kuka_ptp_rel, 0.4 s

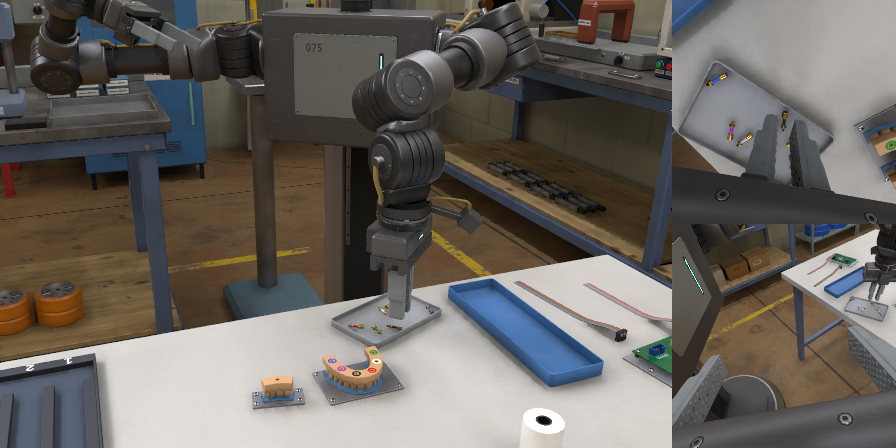R joints 75 63 -25 122 -66 51 -97, 378 -225 340, -8 90 -42, 99 13 10, 110. L joints 103 13 -120 55 -74 26 -146, 663 232 41, 0 0 -100, 99 -14 0, 13. Torso joints 605. Camera 1465 377 480, -89 -26 -37, -28 96 0

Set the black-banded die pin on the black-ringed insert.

R: PTP_REL {A1 0.16, A2 -0.16, A3 0.04, A4 0.19, A5 0.02, A6 -0.14, A7 0.35}
L: PTP_REL {A1 -0.42, A2 0.23, A3 0.33, A4 0.62, A5 0.37, A6 -0.64, A7 0.54}
